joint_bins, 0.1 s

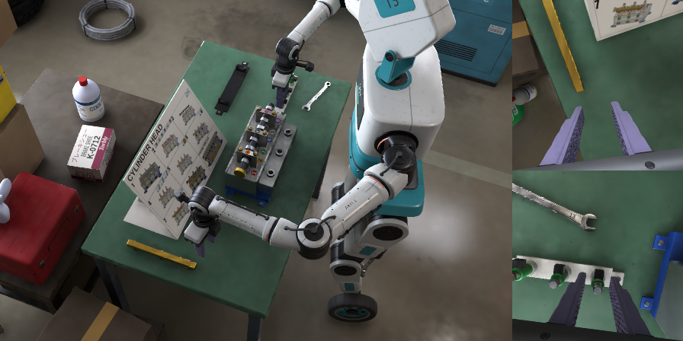R joints 65 66 -86 121 -108 79 72, 361 -282 841, 0 0 -100, 27 96 0, 38. L joints 82 50 -84 71 86 -88 -5, 550 375 921, -1 -1 -100, -43 -90 1, 45. Torso joints 398. Base. Camera 401 1168 2517, 1 -56 -83, -100 -8 4

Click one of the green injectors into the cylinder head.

128 128 128 128 128 128 128 1 128 128 128 128 128 128 128 89 128 128 128 128
